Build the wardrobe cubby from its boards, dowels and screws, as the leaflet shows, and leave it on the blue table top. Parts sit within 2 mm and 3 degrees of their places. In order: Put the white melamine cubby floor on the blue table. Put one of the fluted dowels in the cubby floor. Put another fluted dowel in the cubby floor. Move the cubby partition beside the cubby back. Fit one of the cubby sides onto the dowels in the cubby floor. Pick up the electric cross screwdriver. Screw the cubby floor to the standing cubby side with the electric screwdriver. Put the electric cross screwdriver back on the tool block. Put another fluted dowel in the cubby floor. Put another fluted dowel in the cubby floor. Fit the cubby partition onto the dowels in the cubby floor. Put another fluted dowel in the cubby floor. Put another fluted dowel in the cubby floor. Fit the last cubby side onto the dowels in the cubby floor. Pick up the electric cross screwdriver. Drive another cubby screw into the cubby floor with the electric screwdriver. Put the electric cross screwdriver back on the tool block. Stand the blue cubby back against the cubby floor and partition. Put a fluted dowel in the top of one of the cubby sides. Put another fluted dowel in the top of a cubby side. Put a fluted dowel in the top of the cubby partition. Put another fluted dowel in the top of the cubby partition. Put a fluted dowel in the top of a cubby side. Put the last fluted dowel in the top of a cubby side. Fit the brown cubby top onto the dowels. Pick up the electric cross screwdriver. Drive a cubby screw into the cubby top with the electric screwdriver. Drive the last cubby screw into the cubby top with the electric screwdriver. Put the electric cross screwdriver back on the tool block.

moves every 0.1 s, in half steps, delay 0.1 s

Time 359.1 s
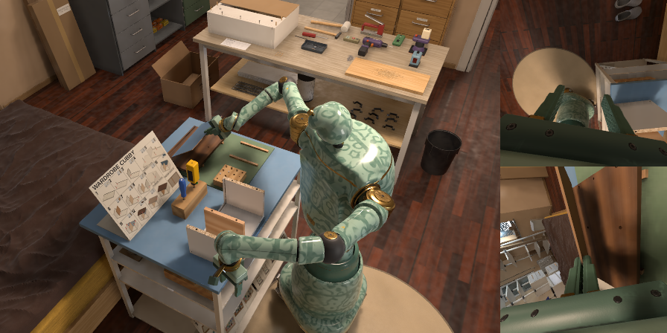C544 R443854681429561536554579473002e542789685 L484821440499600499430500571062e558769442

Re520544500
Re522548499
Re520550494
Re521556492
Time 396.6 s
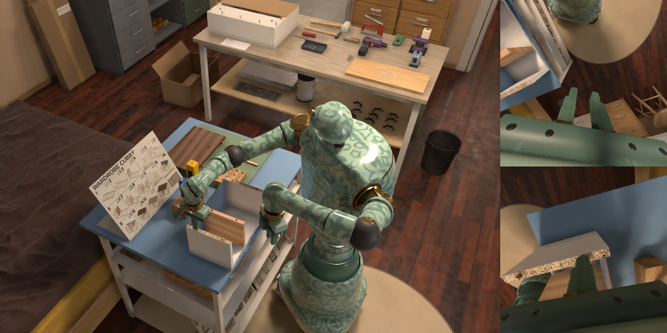C544 R447846523499600498412500548000e481810586 L518809479499600500544500410022e578749439

R503460508
R502460547500504500500
R497466591501508498500
R492478620499508497500
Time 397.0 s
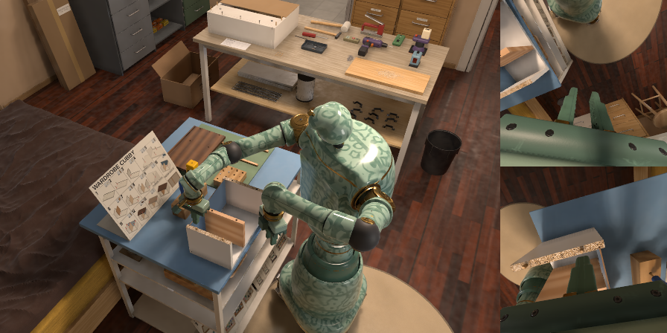C544 R447838527499600498413500549000e479806590 L518808479499600500544500410022e578749439

R496486631499508497522
R499490634501510498500
R497490633501510498500
R497494633502510496500
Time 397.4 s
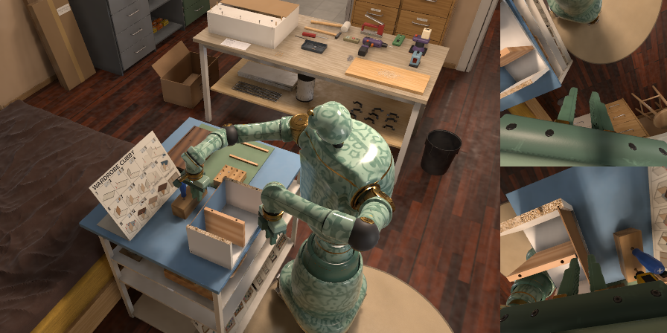C544 R446834555499600497416501555022e477804618 L518809479499600500544500410022e578749439

R502498633502510496500
R517512629502510496500
R532530625501510498500
R546548614501510498500
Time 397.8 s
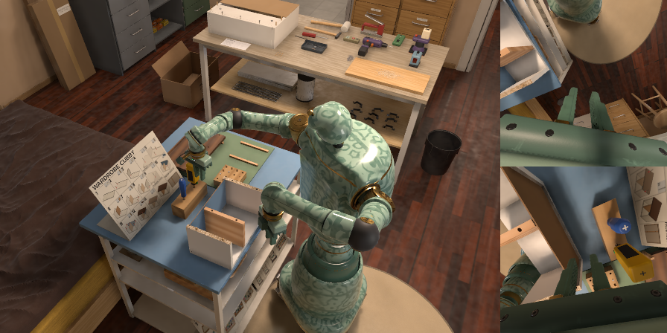C544 R447833584500600497421501561022e485802643 L518809479499600500544500410022e578749439

R557562604501510498500
R562570598501510498500
R566572595501508498500
R566572595499508497500
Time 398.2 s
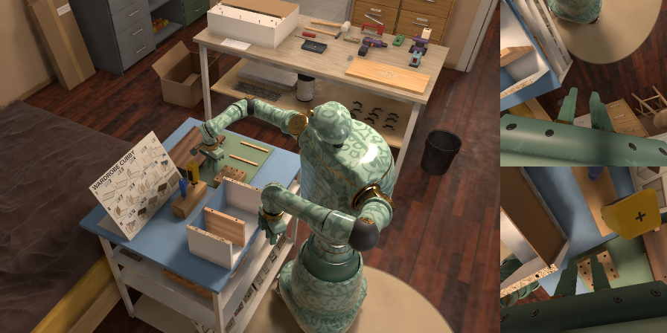C544 R459846607500600498426501567022e502800666 L518809479499600500544500410022e578749439

R565570592499508497500
R565568592501510498500
R564570590500510500500
R555572576498508499500
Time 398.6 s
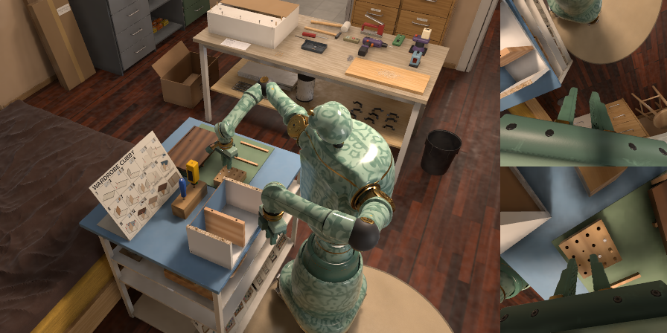C544 R474861627501600498430502572022e519782677 L518809479499600500544500410022e578749439

R543568560498506499500
R524544533
R508516511
hold
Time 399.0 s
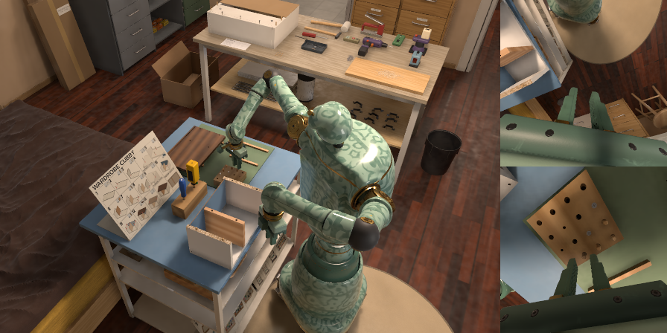C544 R483875640501600497434503575022e525775679 L518809479499600500544500410022e578749439

hold
R499516497
R498530495
R499530497
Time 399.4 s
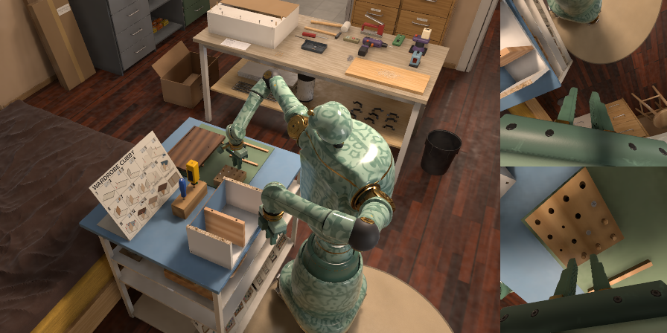C544 R483876640501600497434502575022e524776679 L518809479499600500544500410022e578749439

R500526500
R500516500
hold
hold
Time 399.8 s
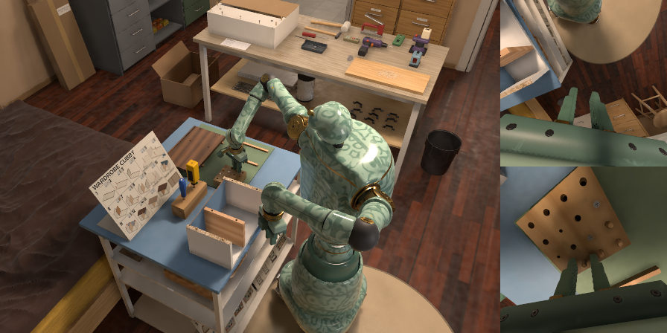C544 R483881639501600497434503575022e522780678 L518809479499600500544500410022e578749439

R502502501500500500478
hold
hold
hold
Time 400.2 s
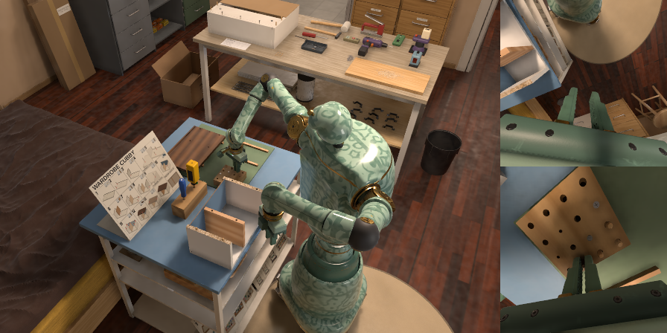C544 R482881640501600497434503575006e522780678 L518809479499600500544500410022e578749439

hold
hold
R501490498
R501478498
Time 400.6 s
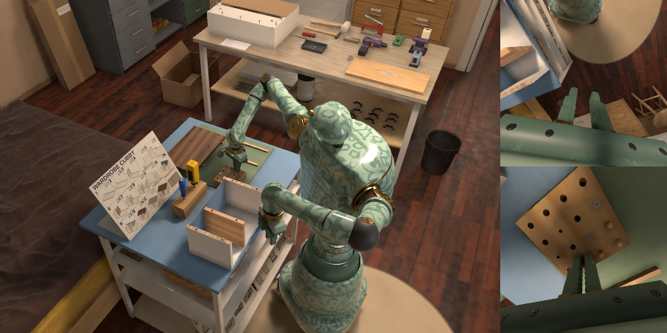C544 R483881640501600497434502575006e522780678 L518809479499600500544500410022e578749439

R500466500
R497454496
R476434471500496500500
R454420443500492500500e490514498
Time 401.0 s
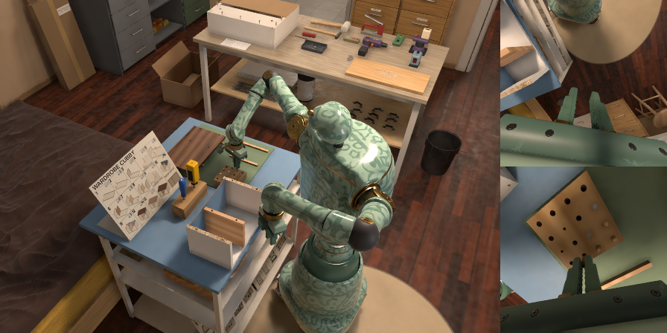C544 R482873639500600497434502575006e525775679 L518809479499600500544500410022e578749439

R438420425501490498500
R431424417500490500500
R430426414500490500500
R429426411502488501500
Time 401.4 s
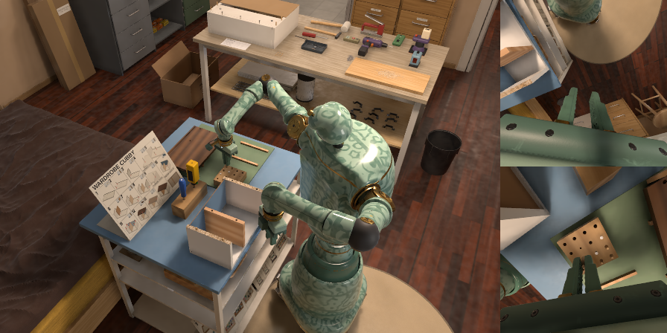C544 R470855624501600498429502570006e518784677 L518809479499600500544500410022e578749439

R431428408501488503500e407592421
R437434404501488503500
R457450389501488503500
R480472373501488503500
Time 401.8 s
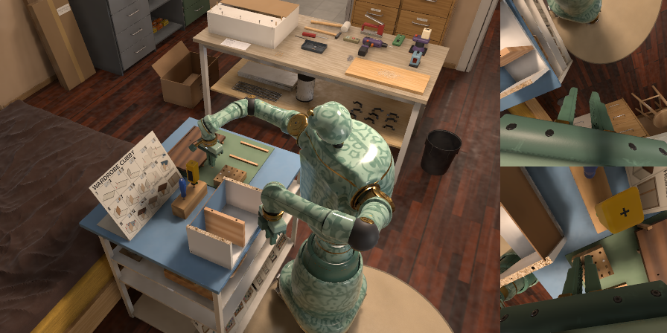C544 R455838605501600498423502563006e498803661 L518809479499600500544500410022e578749439

R503492367501486503500
R520508368499486502500
R529518368499488502500
R530520370499490502500
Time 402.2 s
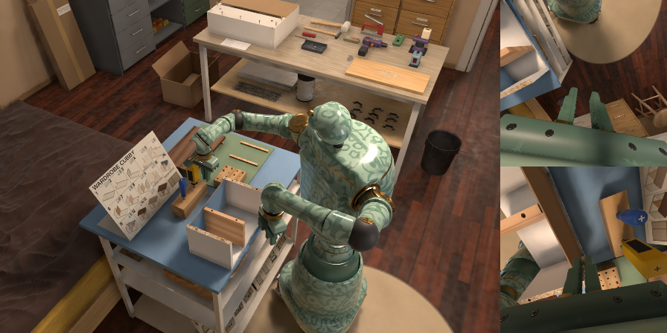C544 R454835577501600499416501555006e484806639 L518809479499600500544500410022e578749439

R527524382497490501500
R523528403497492501500
R516520443
R507510481500498500500
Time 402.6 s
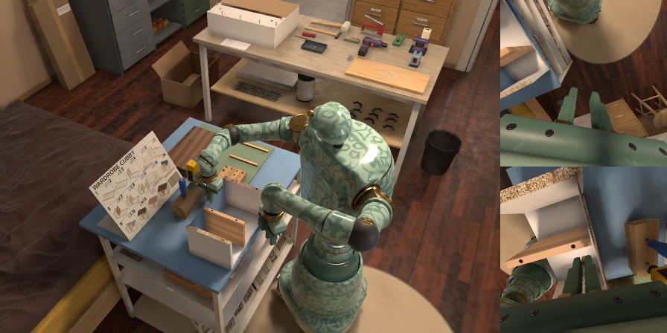C544 R460840550500600499413501548006e478810616 L518809479499600500544500410022e578749439

hold
hold
R500502500
hold
R501506498
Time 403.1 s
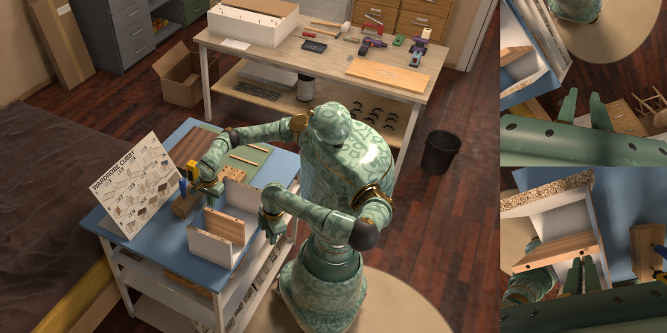C544 R460841549500600499412501548006e478810616 L518809479499600500544500410022e578749439

R503516493e503512493
R503520493
R502514496
R502510501
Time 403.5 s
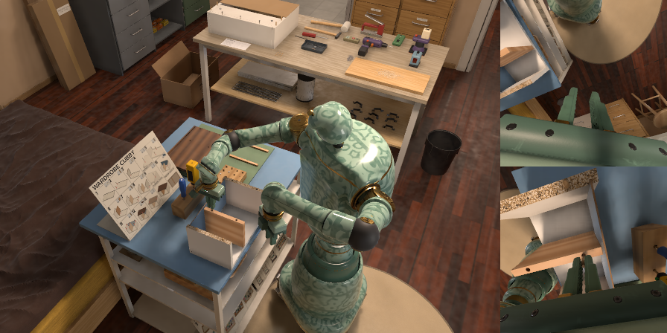C544 R460843548500600499412501548006e479812614 L518809479499600500544500410022e578749439

R502510501
R500510500
R500510500
R502510501
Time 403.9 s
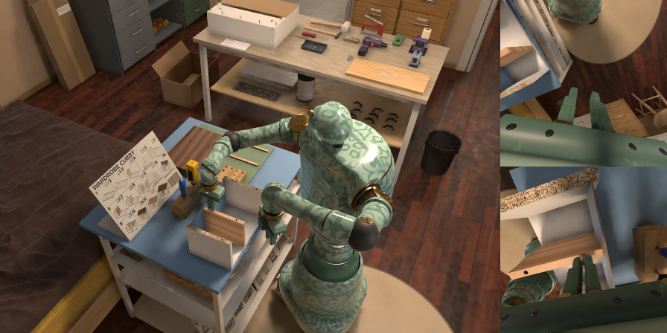C544 R460845548500600499412501548006e480814614 L518809479499600500544500410022e578749439

hold
hold
R502514501
R502518501
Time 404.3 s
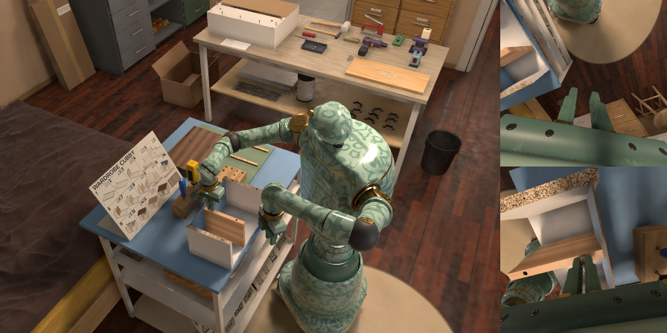C544 R460845548500600499412501548006e480814614 L518809479499600500544500410022e578749439

R502512501
R502504501499500497510
R502502501499500497507
R502502501500500500500
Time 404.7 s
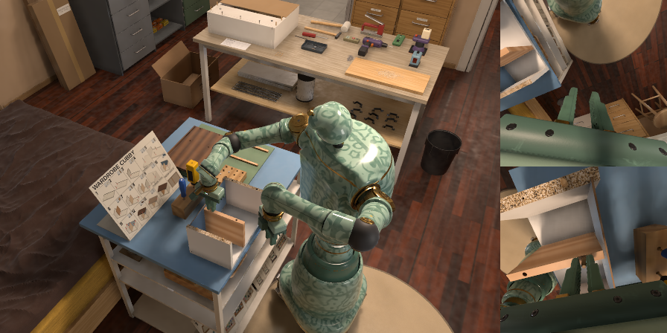C544 R460846548501600499412502548013e480815614 L518809479499600500544500410022e578749439

hold
R502498501
R500484500
R500472500
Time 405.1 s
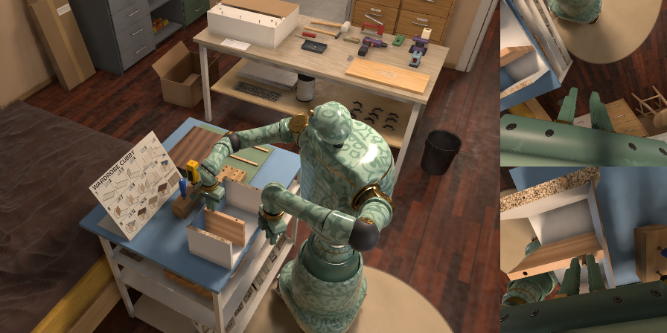C544 R460845548501600499412501548013e480814614 L518809479499600500544500410022e578749439

R502480501
hold
hold
R499502502500500500487
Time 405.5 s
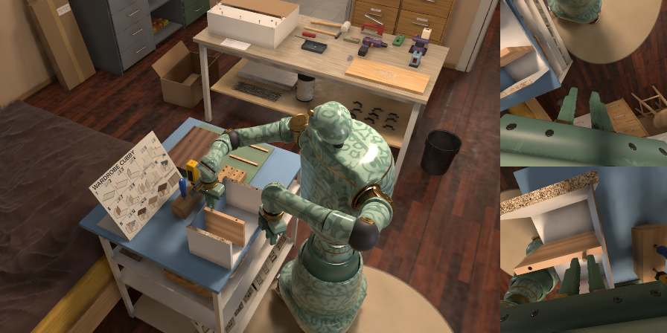C544 R460842548501600499412501548013e479811614 L518809479499600500544500410022e578749439

hold
R500502500
hold
hold
R502510501
